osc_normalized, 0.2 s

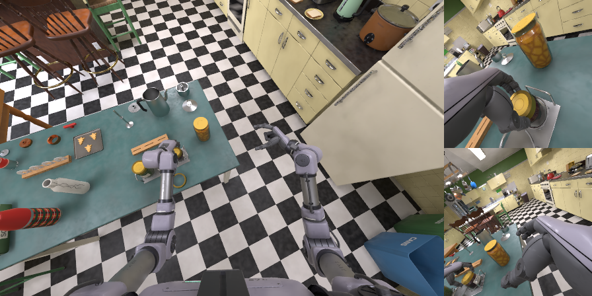R 504 -172 274, 7 88 -47, 100 -8 0, 90, tips 15 -6 124, 25 99 125, 5 99 125, -11 40 66, -27 38 59. L 511 253 94, 0 1 -100, -99 15 0, 54, tips 15 -12 124, 24 -82 125, 5 -81 125, -12 -43 56, -28 -40 51. Base. Camera 216 -2 888, 37 -1 -93, -3 -100 0

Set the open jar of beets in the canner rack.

[0.000, 0.000, 0.000, 0.000, 0.000, 0.000, -0.88, 0.000, 0.000, 0.000, 0.000, 0.000, 0.000, 0.000, 0.000, 0.000, 0.000, 0.000, 0.000, 0.000, 0.000, 0.000, 0.000, 0.000, 0.000, 0.000, 0.000, 0.000, -0.16, -0.006, 0.089, 0.006, 0.000, -0.050, 0.000, 0.000, -0.045, 0.006, 0.000, 0.000, 0.000, 0.000, 0.000, 0.000, 0.000, 0.000, 0.000]
